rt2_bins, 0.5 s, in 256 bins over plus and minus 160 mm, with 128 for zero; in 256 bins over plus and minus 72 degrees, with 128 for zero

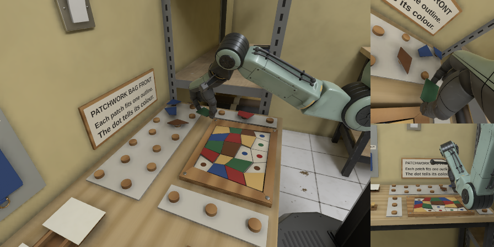R 545 -230 44, -15 -13 -98, 60 -80 2, 32, tips 20 21 149, 19 91 150, 8 54 76, -13 51 68. Base. Camera 606 403 384, 2 -85 -53, -100 1 -4

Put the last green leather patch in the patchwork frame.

0 84 170 129 128 128 197 217 128 128 128 128 128 128 128 128 128 128 128 128 128 128 128
